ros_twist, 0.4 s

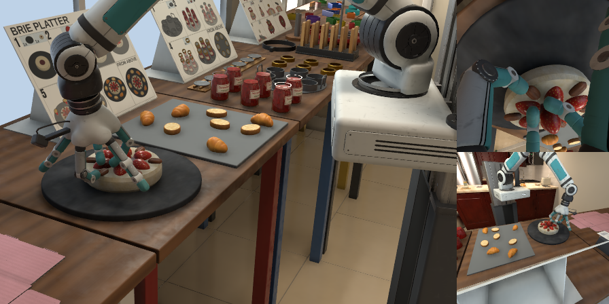R 602 153 916, -7 -24 -97, -18 -95 25, 30, tips 0 -23 132, 111 -36 131, 13 18 132, -14 19 132, -112 -37 130. Camera 211 1123 1413, 13 -91 -40, -99 -16 4

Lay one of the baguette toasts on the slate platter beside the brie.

twist: {linear: {x: 0.000, y: 0.000, z: 0.107}, angular: {x: 0.29, y: -0.10, z: 0.00}}
gripper: {position: 0.030}
thumb: {thumb_x: 0.000, thumb_y: 0.000, thumb_z: 0.000}
index: {index_x: 0.000, index_y: 0.000, index_z: 0.000}
middle: {middle_x: 0.000, middle_y: 0.000, middle_z: 0.000}
ring: {ring_x: 0.000, ring_y: 0.000, ring_z: 0.000}
little: {little_x: -0.007, little_y: -0.002, little_z: -0.007}
